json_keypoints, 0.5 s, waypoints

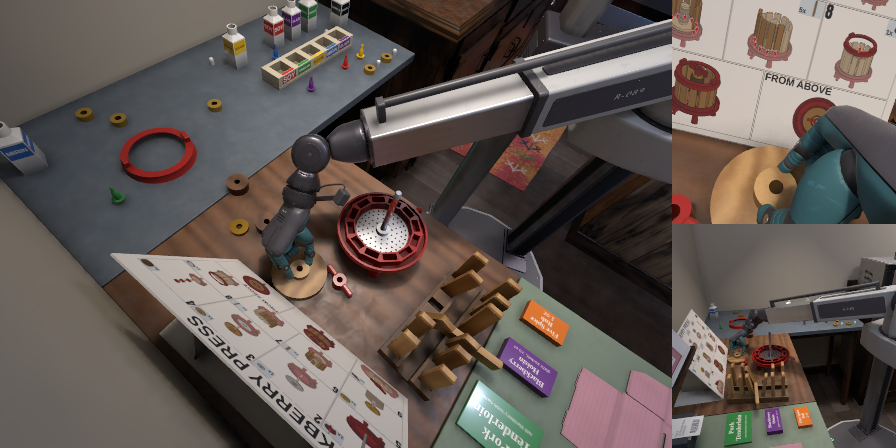R 527 -574 33, 20 38 -90, 87 -49 -1, 14, tips 15 20 122, 15 66 123, 6 33 79, -8 29 72, -16 30 62. Base. Camera 775 -471 641, -53 -9 -85, -33 94 10
{"arm": {"points": [502.7, -619.1, 141.2, 511.9, -565.7, 32.8, 541.8, -582.4, 32.5], "thumb": [14.7, 20.3, 122.2], "index": [15.1, 65.9, 122.7], "middle": [6.5, 33.2, 79.3], "ring": [-8.0, 29.5, 71.6], "little": [-16.3, 30.5, 62.3]}, "base": [0.0, 0.0, 0.000]}

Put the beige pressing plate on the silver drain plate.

{"arm": {"points": [497.3, -613.9, 229.0, 511.1, -563.6, 120.4, 528.9, -572.7, 120.3], "thumb": [17.2, 48.4, 113.1], "index": [19.1, 41.4, 115.7], "middle": [6.5, 31.6, 72.9], "ring": [-7.9, 27.8, 65.3], "little": [-16.3, 30.3, 58.5]}, "base": [-0.2, -0.1, 0.000]}
